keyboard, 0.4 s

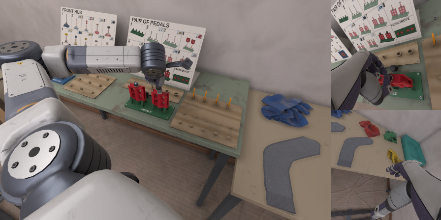R 574 279 -151, 0 100 0, 74 0 68, 96, tips 15 -12 123, 21 106 124, 4 106 125, -13 107 122, -28 104 102. L -25 420 521, 0 100 0, 6 0 -100, 1, tips 18 -35 106, 19 -58 109, 6 -44 70, -10 -40 61, -21 -39 55. Base. Head 47 46. Camera 533, 0 72 70, 100 0 0

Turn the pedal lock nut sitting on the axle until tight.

L> f1 w1 e8 x1 index 1 1 -1 middle 0 0 -4 ring 0 -1 -3 little -1 -1 -3
